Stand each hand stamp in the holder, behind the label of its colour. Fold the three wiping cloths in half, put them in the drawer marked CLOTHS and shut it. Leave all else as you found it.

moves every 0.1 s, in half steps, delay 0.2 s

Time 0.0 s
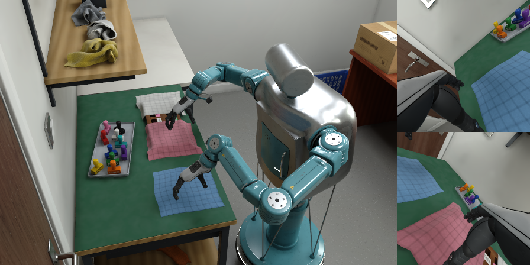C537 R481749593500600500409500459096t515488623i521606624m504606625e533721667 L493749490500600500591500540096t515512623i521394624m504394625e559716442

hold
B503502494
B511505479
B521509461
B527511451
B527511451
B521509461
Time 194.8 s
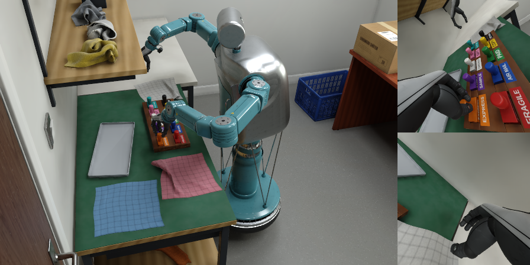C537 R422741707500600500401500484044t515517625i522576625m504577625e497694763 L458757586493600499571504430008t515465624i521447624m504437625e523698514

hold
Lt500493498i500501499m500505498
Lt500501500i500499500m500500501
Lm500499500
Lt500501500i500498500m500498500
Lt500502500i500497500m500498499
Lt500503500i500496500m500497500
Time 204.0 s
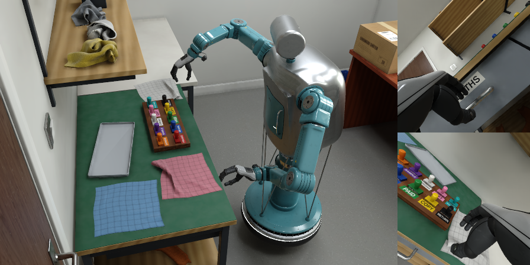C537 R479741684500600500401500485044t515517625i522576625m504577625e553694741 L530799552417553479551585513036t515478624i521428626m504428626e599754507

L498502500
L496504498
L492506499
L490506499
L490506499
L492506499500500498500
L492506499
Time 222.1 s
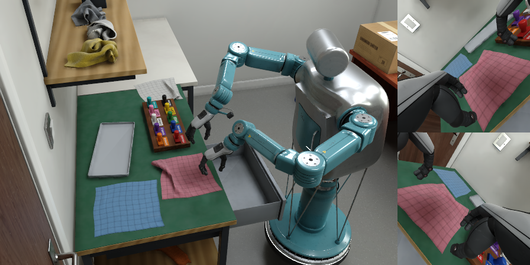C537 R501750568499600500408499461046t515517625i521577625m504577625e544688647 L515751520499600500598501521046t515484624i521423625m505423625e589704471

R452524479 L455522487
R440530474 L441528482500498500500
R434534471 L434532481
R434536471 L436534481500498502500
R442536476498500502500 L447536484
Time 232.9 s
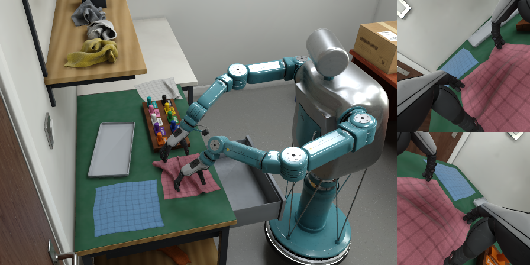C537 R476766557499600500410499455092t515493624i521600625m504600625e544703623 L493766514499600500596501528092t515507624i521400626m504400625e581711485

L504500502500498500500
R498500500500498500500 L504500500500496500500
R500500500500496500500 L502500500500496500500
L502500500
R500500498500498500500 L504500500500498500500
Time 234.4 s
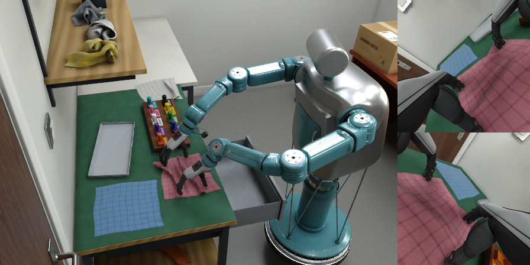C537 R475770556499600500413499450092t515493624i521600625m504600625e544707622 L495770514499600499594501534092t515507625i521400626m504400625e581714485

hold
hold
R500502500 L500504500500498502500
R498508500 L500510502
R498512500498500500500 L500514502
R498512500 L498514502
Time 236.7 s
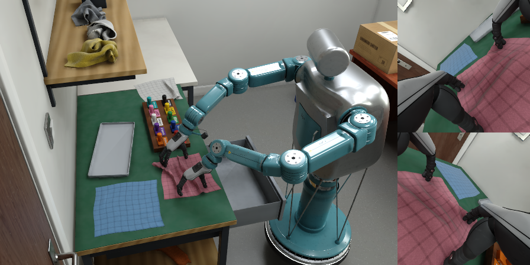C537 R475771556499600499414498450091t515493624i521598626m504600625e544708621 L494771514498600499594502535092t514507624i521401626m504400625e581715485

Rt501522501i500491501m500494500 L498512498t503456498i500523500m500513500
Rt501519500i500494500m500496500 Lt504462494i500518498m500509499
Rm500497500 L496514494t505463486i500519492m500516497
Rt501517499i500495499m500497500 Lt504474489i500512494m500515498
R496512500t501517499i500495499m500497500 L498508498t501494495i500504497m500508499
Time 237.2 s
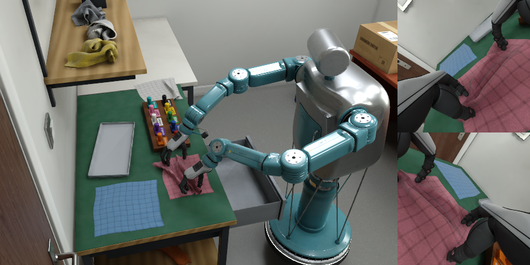C537 R475771557499600499414499450069t515505626i521586627m504591625e545708621 L495771515499600500594501535030t515469625i520432627m504417625e581715485

R498510500t501517499i500495499m500496500 Lt499521505i500487502m500494501
Rt501517498i500494499m500495499 Lt498538507i501475503m500484502
R496508500t501512498i500497499m500495499 Lt498539505i501473502m500483502
Ri500497499m500494500 Lt499528502i501475500m500484501
R496510498m500494500 Lt499523500i500490499m500493500
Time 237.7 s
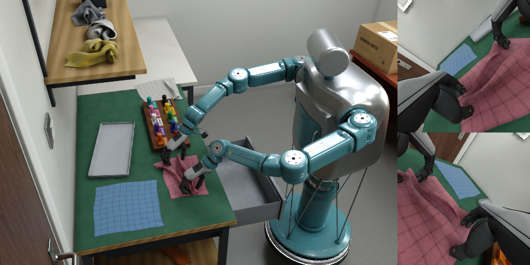C537 R475771556500600499414499450053t515514625i521579626m504585625e544708621 L495771514497600499594503535041t516476623i521423625m504418625e581715485

Rt500504500 Lt500520499i500498500m500499500
Rm500498500 Lt500517498i500502500
Rt500503500 Lt500513498
Ri500501500 L500510502t500502500i500502501
R498510500 L500510502t501489501i500505501m500502500
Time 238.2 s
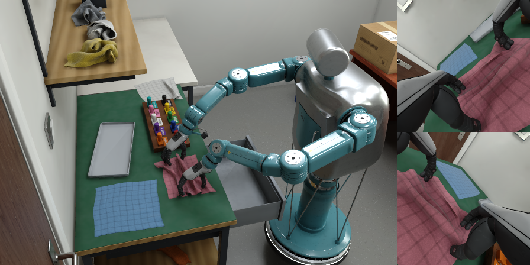C537 R475771556499600499414499449049t515514624i521577625m504579625e544708621 L494771514498600499594502535077t515500624i521409625m504409625e581715485

Rt500503500 L500512500t501479501i499510501m500505500
Rt500502500 Lt502471500i499515500m500508500
Lt502468498i499514499m500510499
Rt501500500i500502500m500501500 Lt503466496i500516498m500511499
Rt500496501i500505501m500505501 L496512496t503474496m500509499
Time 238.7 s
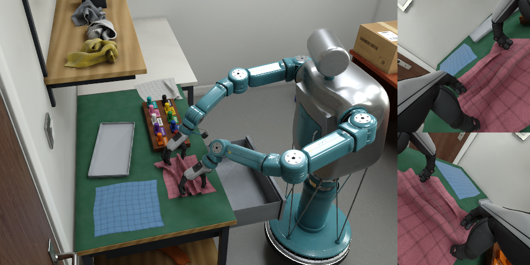C537 R475771556499600499414499450048t515515624i521578625m504579625e544708621 L495771514498600500594502535062t514494625i520420626m504413625e581715485

Rt500492500i500509500m500508500 Lt502484498m500509500
Rt500491500m500508500 Lt500496500m500508500
R500512502t500491500m500505500 Lt499503501
Rt500490500 L502510500t499504501m500506500
Rt500489500 L502512500t499505501i500499500
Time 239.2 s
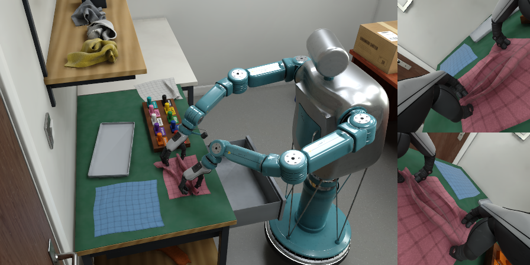C537 R475771556499600499414499450059t515512624i521587625m504587625e544708621 L494771514497600499594503535024t516468622i521433624m504424624e581715485

Rt500488500 Lt499506502i500498501
Rt500487500
Rt500487499 Lt499506502m500503501
Rt500487499
Rt500492499i500498500m500499500 Lm500502500
Rt500501500i500496500 Lt499509501i501497500m500499500
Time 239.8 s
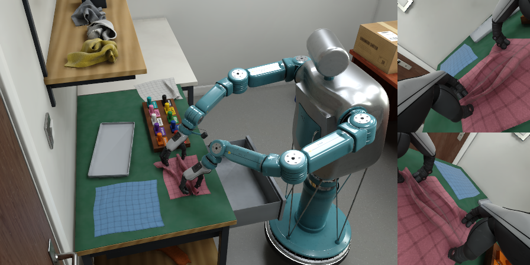C537 R474771556499600499414498450065t515508624i521587625m504588625e544708621 L494771514497600499594503535023t516468623i521432625m504428625e581715485

Rt500511500i500491500m500496500 Lt499515502i501491501m500493501
Rt501519499i500487500m500493499 Lt499522502i500485501m500488501
Rm500492499 Lt499522501i500485500m500487500
R496512500t501514499 Lt499524501i500488500m500488500
Rt501510499m500496500 Lt499524500i500495499m500491499
Rt500508500i500501500 Lt499524500i500499500m500495500
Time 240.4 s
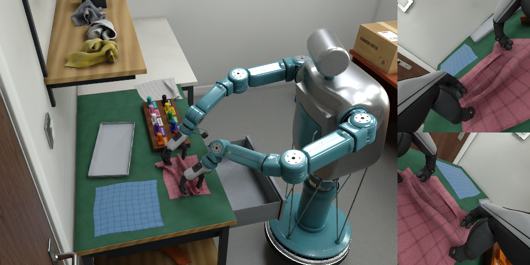C537 R475771557499600499414499450051t515512624i521575625m504582625e544708621 L494771514497600499594503535042t516476623i521419626m504420625e581715485

R496510498t500507500 Lt499524499i500501500m500501500
Rt500506500 Lt499522499
Ri500501500 Lt499515499i500501500m500501500
Rt501505500i500502500m500501501 Lt499503500i500503500m500504500
Rt500502500i500505500m500503501 L504514502t500499500
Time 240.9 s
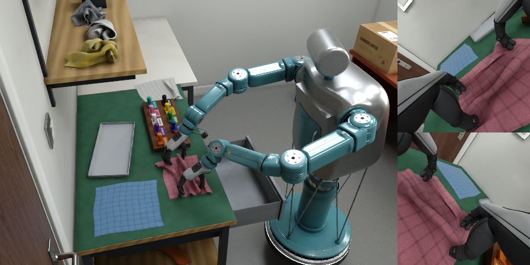C537 R475771556500600499414499450049t515512624i521574625m504578624e544708621 L494771514498600500594502535063t515492624i521414625m504413625e581715486

R496508500t501500500i500507500m500504500 Lt500498500
Rt500499500i500506500m500504500 Li500502500m500501500
Ri500504500m500504500 Lt501484499i500512499m500507499
R498510500t500502500i500499500m500499500 Lt502472496i499520497m500511498
Rt500506500i500496500 Lt502466494i499521496m500513498
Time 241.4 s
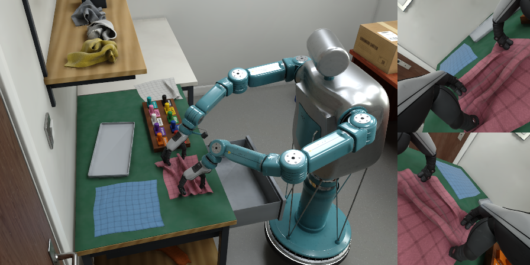C537 R475771556499600499414499449055t515511624i521581625m504581625e544708621 L494771514498600500594502535059t515491624i521417625m504416625e581715485

Rt501512499i500492500m500496500 L498510496t502472495m500509499
R498512500t501519498i500489499m500494499 Lt501488498i500504500m500507500
R498512500t501518498i500492499 L498508498t500502502
Rt501515499i500497500 Lt499508503i501497502m500504501
R496510498t501509499m500498500 L500512500t499508503m500504501
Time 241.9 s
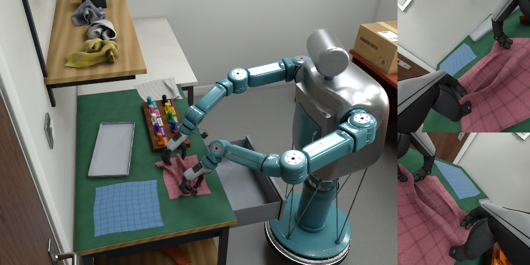C537 R475771557499600499414499450050t515512624i521574625m504579625e544708621 L494772514498600499594502535011t517461619i520440622m504429623e581715485

Rt500507500m500499501 Lt499506502
Rt500506500i500501500 Lt500505502i500498501m500503501
Rt500505500i500502500 L502514500t500507502i500497502m500501501
Rt500502500i500504500m500502500 Lt499512502i500491502m500496501
Rt501500500i500505500m500503500 Lt499516502i500487501m500491501
Rt500499500i500504500 L502514500t499517502i500485501m500490501
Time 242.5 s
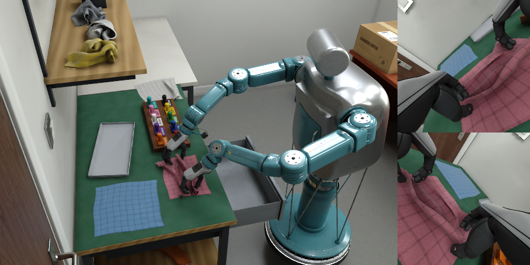C537 R475771556499600499414499450042t515516624i521573625m504575625e544708621 L494771514497600499594503535018t516467623i521437625m504432625e581715485

Lt500518502i500486501m500490501
Lt500519502i500489500m500492501
Rt501500500 L502512500t500520501m500494500
R498512500 Lt500520501i500495499m500495500
Lt499520500i500502500m500497500
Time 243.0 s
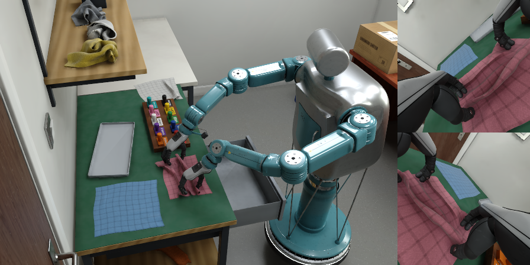C537 R475771556499600499414499450047t515515624i521577625m504578625e544708621 L494771514497600499594503535040t516475623i521420626m504422625e581715485

Rt501501500 Lt499518500i500504500
Lt500505501i500502500
Lt500489500i500505500m500503500
Lt502476496i500512499m500508499
R498510500 Lt503466491i500519497m500512498
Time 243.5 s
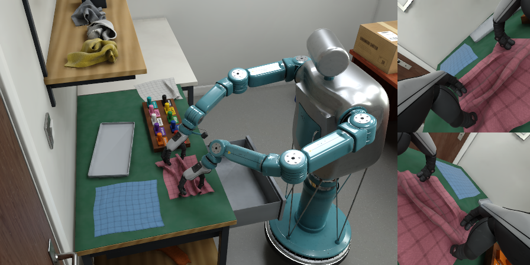C537 R475771556499600499414499450048t515515624i521577625m504578625e544708621 L494771514498600500594502535050t515484624i521421625m504419625e581715485

Rt501501501 Lt503471492i500514497
Lt501490498i500507499m500507500
Lt499506504i500501501
Lt499509505i500498501
Rt501502500 Lt499507504
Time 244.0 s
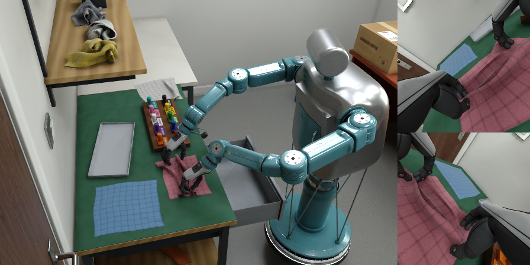C537 R475771556499600499414499449048t515515625i521577625m504578625e544708621 L494772514497600499594503535008t517455618i521436623m504428624e581715485

Lt499505502i500498501
Lt499504501i500498501
Lt499505502i500498501
Rt500502500 Li500497501m500503501
Lt500505502
Rt500503500 Lm500503500
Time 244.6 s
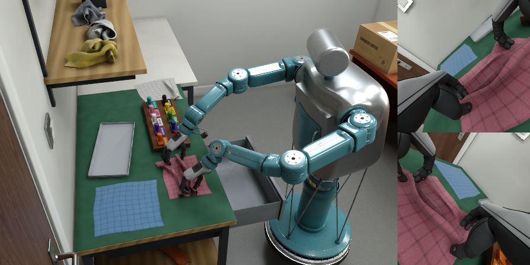C537 R475771556499600499414499450047t515515625i521577625m504578625e544708621 L494771514497600499594503535016t516463623i521435625m504430625e581715485

Rt500506499i500496500m500495500 Lt501494498i500505499m500506499
Lt502480492i499515495m500511497
R498510500t500501500i500496500m500495500 Lt504468483i499524491m500516495
R498508500i500496500m500495500 Lt504472484i499520491m500515495
Ri500496500m500495500 Lm501511496
Ri500496500m500495500 Lt504474485i500520492
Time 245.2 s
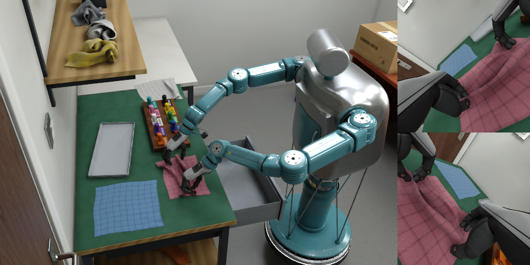C537 R475771556499600499414499450042t515516624i521573625m504573625e544708621 L494772514497600499594503535000t516454620i520440623m504439623e581715485

Ri500496500m500495500 Li501521491m501509497
Ri500496500m500495500 Lt504474485i500522491m500510497
Ri500496500m500495500 Lt503473484m500510496
Ri500496500m500495500 Li498523490m500510496
R498510500i500496500m500495500 Lt505472483
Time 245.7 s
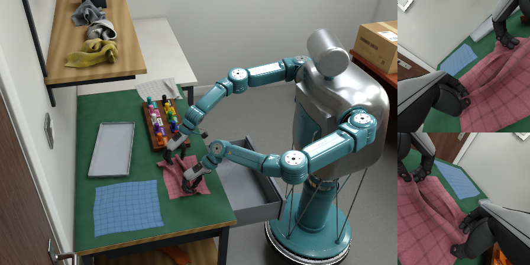C537 R475771556499600499414499450035t515515624i521567625m504565625e544708621 L494772514497600500594503534000t516453620i519439624m504442623e581715485

Ri500496500m500495500 Li503524490
Ri500496500m500495500
R498508500t500501500i500496500m500495500
Ri500496500m500495500 Lt503471483
R498510500i500496500m500495500 Li499524489m501507497
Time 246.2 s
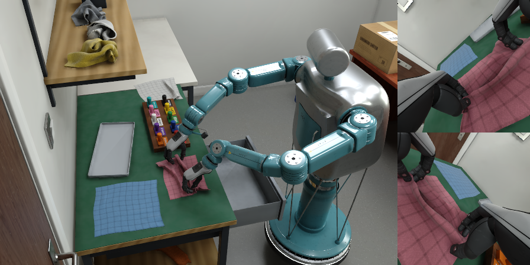C537 R475771556499600499414499449029t515515624i521561625m504557625e544708621 L494772514497600499594503535000t518454621i521439624m504445622e581715485

Ri500496500m500494500 L500510502
Ri500495500m500494500 Li499525489
Ri500495500m500499499 L500508502t502471482m500508496
R500510502i500495500
Ri500495500
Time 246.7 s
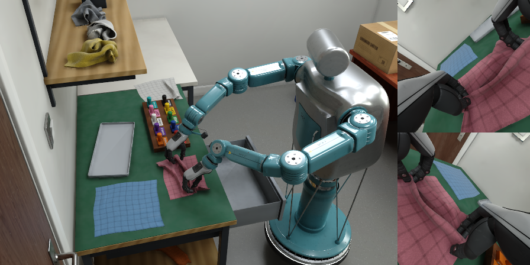C537 R475771556498600499414498449023t515515625i521555625m504552626e544708621 L494771514497600499594503535000t518453621i520439624m505445623e581715485

Ri500495499 Li500526488
Rt500507500i500499499 L500510500
Rt500514498i500495498m500497499
Rt501522496i499492496m501494497 Lt503470482
R498510500t502525494i499489495m501493497
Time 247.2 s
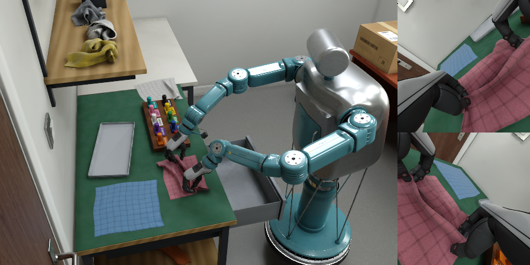C537 R475771556499600499414499450018t515517625i521548625m504552625e544708621 L494771514497600499594503535000t518453621i520439625m504445622e581715485

Rt502520495i499491496m500494498
Rm500496499
Rt501516496m500496499
Rt501518496i498492497m500495499
hold
Rt502519495m501495498 L498508500
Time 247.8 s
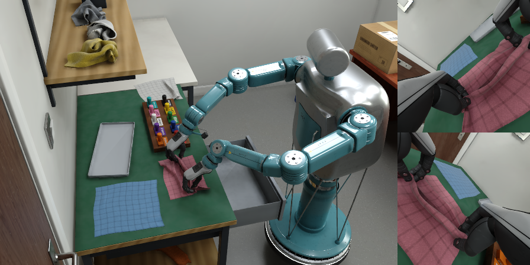C537 R475771556499600499414498450000t515529623i521542622m504546623e544708621 L495771514497600499594503535000t518453621i520439625m504445623e581715485

Rt502520494m501495498
hold
hold
hold
Lt502472484i499525489m501507497
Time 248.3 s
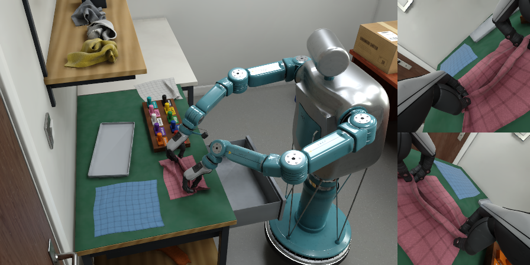C537 R475771556499600499414498449000t515529624i520543623m504545624e544708621 L495771514497600499594503535000t518453621i520439625m504445623e581715485

Lt501477488i499522492m501505498
R498506500 L498506502t500480490i499519493
R498504500 L498504502t500482491i499518493m500503498
R498498500 L500498498t500484492i500517494m500503499
R498490500 L500490500t499485493i499516494m500502499
R498484500 L500482500t499486493
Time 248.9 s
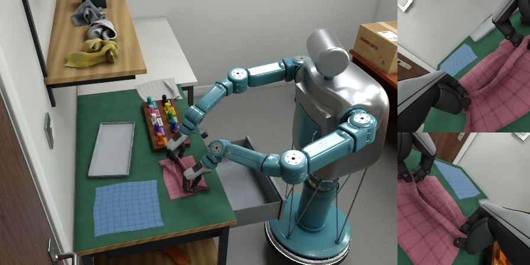C537 R475771556499600499414498450000t515529624i520543623m504544624e544708621 L494771514498600499594502535000t519453622i521439625m505446623e581715485

R500478500 L500478500t499486494i500515495
R500478500i499490495 L500478500t499487494i500514495
R500478500 L500478500
R500478500 L500478500
R500476500t501520494 L500478500
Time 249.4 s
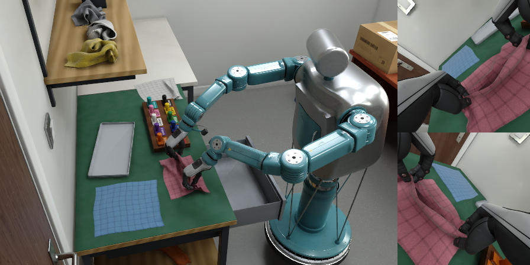C537 R475766556499600499414498450000t515530624i521543623m504544624e544705623 L494766514498600499594502535000t519454622i521439625m504446623e581713484

R502476502500502500500 L500476500
R504476504 L500476500500502500500
R506476504500504500500i498491495 L500476502500504500500
R510474505500506498500 L502474504500506498500
R515472509502506498500 L504472506500506498500
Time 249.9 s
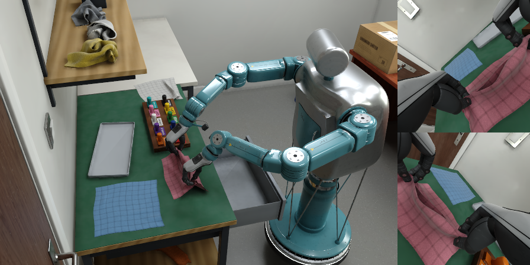C537 R475760557499600499413498451000t516530624i521544623m504545624e543701625 L495760514498600499594502534000t519454622i521439625m504446623e581710484

R517472511502508500500i499489495 L504470506500508498500
R517472511500510500500 L504470506500510498500
R517472511500510498500 L502470506500510500500
R519470511500508498500 L505472508502508500500e502480494
R519470511502508500500 L504472506502508498500
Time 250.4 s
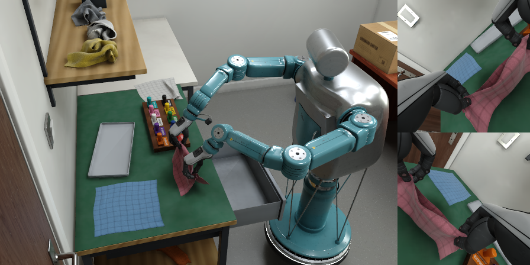C537 R479752559499600499410499457000t515531624i521544623m504545624e543695630 L496752516499600499596501527000t519454622i521439625m504446623e581707482

R519472511502508500500 L504470506500510498500
R517474509500510498500 L504472506500510498500
R515476509500508498500 L502474506500508498500
R513478507500506500500 L502478506500506498500
R510484505502504500500 L502486504500504500500
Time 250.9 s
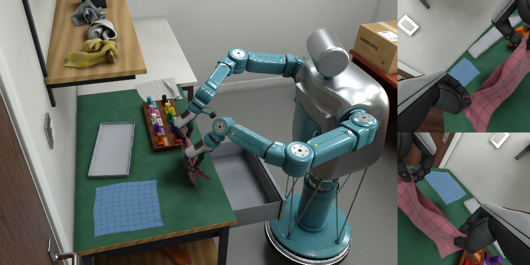C537 R484745562500600500406500465000t515531624i521544623m504545624e543689634 L497745517500600500598500519000t519454622i521439625m504446623e582702481

R506490504502504498500 L502492502500504500500
L500496500
R500498500 L500498500
Lt499488495m500502500
hold
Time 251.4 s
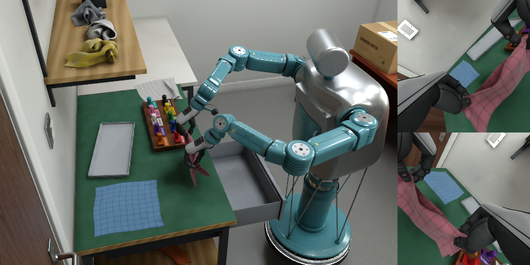C537 R486742563500600500405500468000t515531624i521544623m504545624e543687635 L497742518501600500599499515000t519454622i521439625m504446623e582701481

hold
L500500500t499487494m500502499
hold
hold
hold
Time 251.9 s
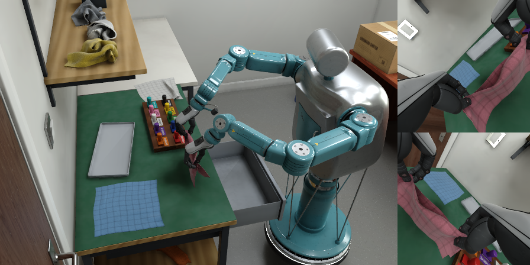C537 R486742563500600500405501468000t515531624i521544623m504545624e543687635 L497742518501600500599499516000t519454622i521439625m504446624e582701481

hold
hold
hold
hold
hold
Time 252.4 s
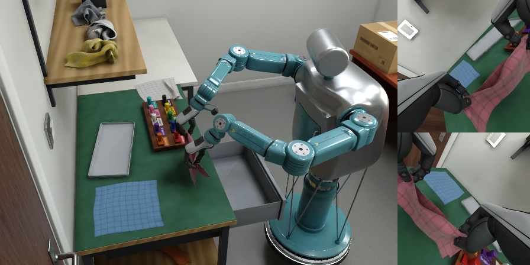C537 R486742563500600500405501468000t515531624i521544623m504545624e543687635 L497742518501600500599499516000t519454622i521439625m504446624e582701481

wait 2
R502500502 L502500500
R508500503 L508500501
R516502505 L516502505500500498500
R529502508500500498500 L529504508502500496500
R539504511502500496500 L539504511502500496500
R551504514502500494500 L551504512502500494500
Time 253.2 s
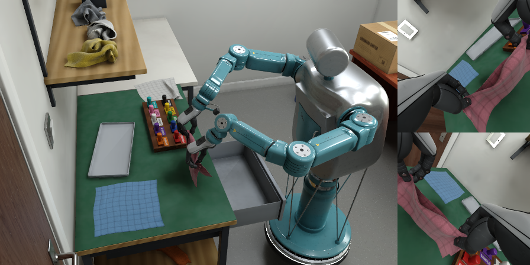C537 R488742564501600500405501468000t515531624i521544623m504545624e543686637 L500742519502600500599498515000t519454622i521439625m504446624e582701480

R559506514501500492500 L559504516502500494500
R563506517503500492500 L563506517501500492500e514496477
R563506517503500492500 L563506517501500492500
R563506517501500492500 L563506517501500492500
R563504517502500494500 L563506517501500492500
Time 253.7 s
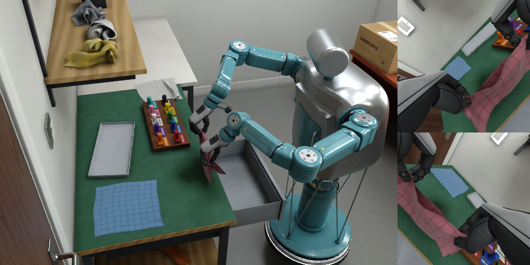C537 R503743568506600502406506468000t515531624i521544623m504545624e544684644 L514743523507600501599493515000t519454622i521439625m504446623e586702474

R565506517504500494500e508484522 L565506517501500492500
R565506517503500492500e507486520 L563506517501500492500
R563508517503500492500 L561508516501500492500
R559512516503500492500 L559510516501500492500
R553518514503500490500 L555516516501500490500
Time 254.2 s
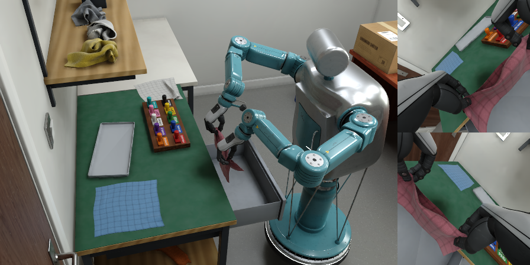C537 R520745573512599504406512468000t515531624i521544623m504545624e546682651 L532745528513599502598487515000t519454622i521439625m504446623e590702469

R549522512503500490500 L549522512501500490500
R543530511503500490500 L543532511501500488500
R537538509503500488500 L537536509501500488500
R533542508505500488500 L533542510501500486500e500514500
R531542508505498488500 L531544510503500486500
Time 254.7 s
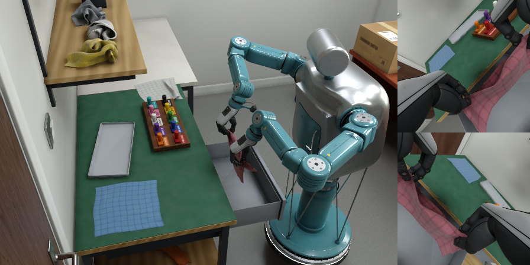C537 R534751576520598507407521469000t515531624i521544623m504545624e546683653 L545750531521598504596478515000t519454622i521439625m504446623e592705468

R531544506505498488500 L529542508503500488500
R529544506503500488500 L529542506501500488500
R529544506503500490500 L529542508501500490500
R527542506503500490500e496516496 L527544508501500490500
R525542506503500492500 L523542506501500492500
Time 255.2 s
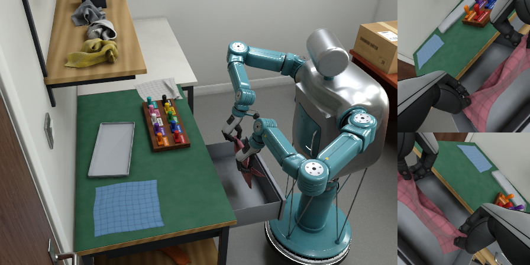C537 R542762578531595510411532469000t515531624i521544623m504545624e545689652 L554762533533594505593467515000t519454622i521439625m504446623e593710468

R520540505502500494500 L520540505502500494500
R516538505502500496500 L518538505502500496500
R516540505502500496500 L516540505502500496500
R514538503 L514538503e506514502
R514538503500500498500 L514538503500500496500
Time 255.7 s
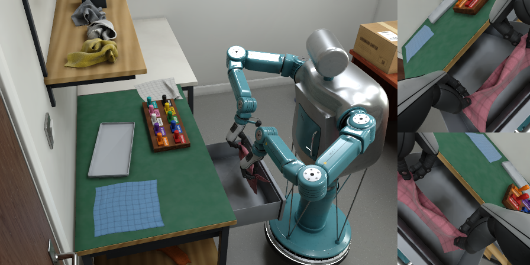C537 R548773580536592513413538470000t515531624i521544623m504545624e544695651 L560772535538592506591461514000t519454622i521439625m504446623e594716468

R514538503500500498500 L514538503
R512538503500500496500 L512538505
R510532503 L510532503502500498500
R510526503502500498500 L510526501
R508520501 L508518501500500498500
